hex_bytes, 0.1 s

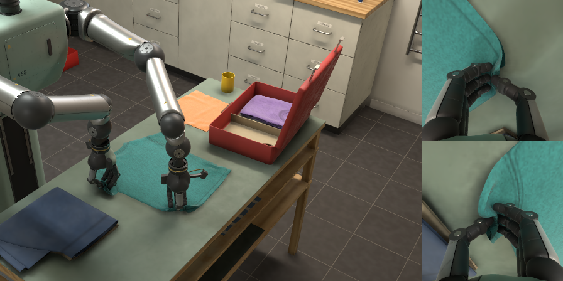R -315 1173 1380, -2 100 -2, 74 3 67, 1, tips 0 -7 141, 23 10 144, 0 12 145, -23 9 144. L -55 1173 1284, 1 100 -3, 18 -3 -98, 0, tips 0 6 140, 23 -9 144, 0 -11 145, -23 -9 144. Base. Camera 1190, 3 58 82, 100 -5 0

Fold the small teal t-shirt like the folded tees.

800800800800800800FF080081D7F48008008008008008008007ED8017FF7F37F6800800800FF0800800800800800800800800800800800800800800800
